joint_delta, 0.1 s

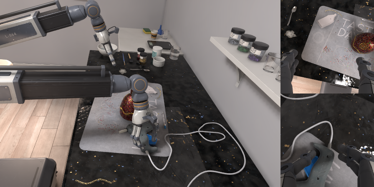R joints -7 89 263 -23 -79 158, 782 -174 62, 22 -36 -91, -86 -52 0, 48, tips 0 -34 145, 12 31 146, -12 32 146. L joints 8 108 103 -1 -86 91, 632 254 232, 36 7 -93, 15 -99 -2, 126, tips 0 75 146, 12 -74 147, -12 -74 147. Torso joints 536. Camera 617 -738 690, 16 81 -56, 99 -11 11

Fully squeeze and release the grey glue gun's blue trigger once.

R502528485502474488501t500500500i500501500m500500500 L500500500500500500499t500500500i500500499m500500500
